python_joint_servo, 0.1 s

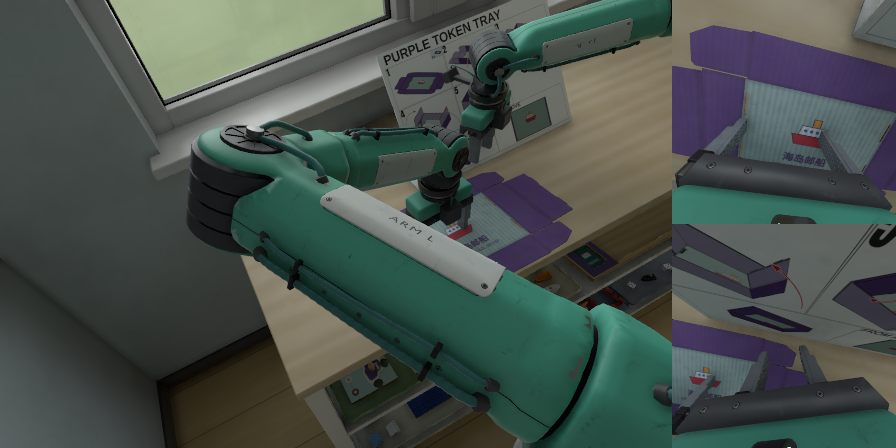R joints 92 19 -99 82 -91 81 -140, 657 -50 67, 6 -1 -100, 39 -92 3, 44. L joints 105 30 -124 106 95 -61 73, 546 134 14, 1 0 -100, 3 -100 0, 105. Torso joints 500. Base. Camera 110 440 633, 67 -17 -72, -42 -89 -18
right.servo_j([1.599, 0.332, -1.726, 1.429, -1.584, 1.416, -2.441])
right.gripper.move(0.044)
left.servo_j([1.831, 0.524, -2.168, 1.856, 1.665, -1.064, 1.274])
left.gripper.move(0.105)
torso.move(0.500)
base.move(0.000, 0.000, 0.000)

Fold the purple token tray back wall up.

right.servo_j([1.593, 0.246, -1.722, 1.366, -1.580, 1.421, -2.419])
left.servo_j([1.839, 0.600, -2.197, 1.890, 1.653, -1.048, 1.221])
